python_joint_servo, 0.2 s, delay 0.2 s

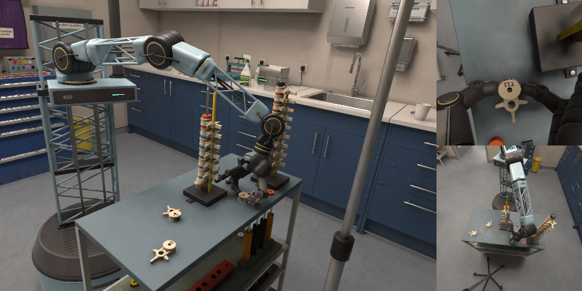R joints -29 77 14 48 -32 71 -139, 804 421 9, 1 -34 -94, -99 -13 3, 36, tips 0 -30 159, 30 124 157, 0 29 161, -30 122 159. Torso joints 570. Camera 1521 -140 557, -79 49 -36, 50 86 6
arm.servo_j([-0.514, 1.336, 0.239, 0.836, -0.563, 1.234, -2.423])
arm.gripper.move(0.036)
arm.move_thumb(0.000, -0.030, 0.159)
arm.move_index(0.030, 0.124, 0.157)
arm.move_middle(0.000, 0.029, 0.161)
arm.move_ring(-0.030, 0.122, 0.159)
torso.move(0.570)

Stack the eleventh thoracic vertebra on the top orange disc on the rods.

arm.servo_j([-0.515, 1.336, 0.238, 0.836, -0.563, 1.232, -2.422])
arm.gripper.move(0.020)
arm.move_thumb(0.000, -0.028, 0.157)
arm.move_index(0.030, 0.117, 0.163)
arm.move_middle(0.000, 0.021, 0.157)
arm.move_ring(-0.030, 0.113, 0.166)
